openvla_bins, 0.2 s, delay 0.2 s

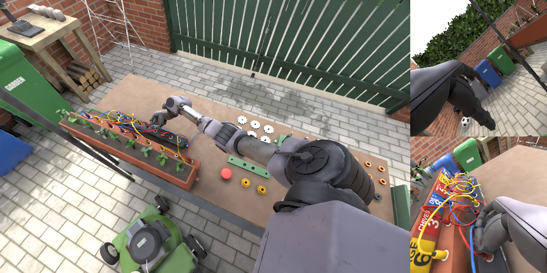R -279 -40 863, -48 87 13, -65 -45 61, 0, tips 16 38 107, 21 53 110, 5 45 63, -12 43 56, -28 40 51. L -374 526 442, -50 20 84, 66 72 21, 96, tips 15 12 123, 26 -105 124, 5 -106 125, -16 -106 122, -40 -102 103. Base. Head -63 60. Camera 783, 0 -50 -87

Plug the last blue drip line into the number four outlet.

128 128 127 128 128 128 0 128 128 128 128 128 128 128 128 128 128 128 128 128 128 128 128 128 128 128 128 128 255 128 128 128 128 128 128 128 128 128 128 128 128 128 128 128 128 128 128 128 128
